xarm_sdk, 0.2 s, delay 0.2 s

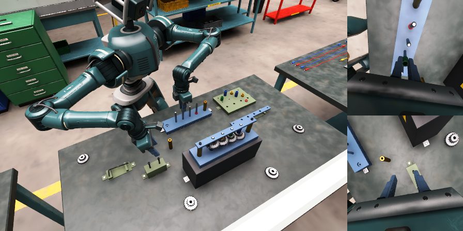R 389 -353 129, 24 23 -94, 71 -71 0, 46. L 355 -72 108, 0 1 -100, 86 -52 0, 15. Base. Camera 722 -667 779, -41 56 -72, 84 54 -6
right.set_servo_cartesian([388.9, -353.1, 128.9, 179.9, -19.5, 45.0])
right.set_gripper_position(356)
left.set_servo_cartesian([355.3, -71.7, 107.8, -179.8, -0.7, 58.9])
left.set_gripper_position(116)
base.move(0.0, 0.0, 0.0)

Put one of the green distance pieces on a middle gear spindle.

right.set_servo_cartesian([388.9, -353.1, 128.8, 179.9, -19.5, 45.0])
left.set_servo_cartesian([354.8, -72.4, 57.5, -179.8, -0.7, 58.7])
left.set_gripper_position(0)
base.move(-0.1, 0.1, 0.0)
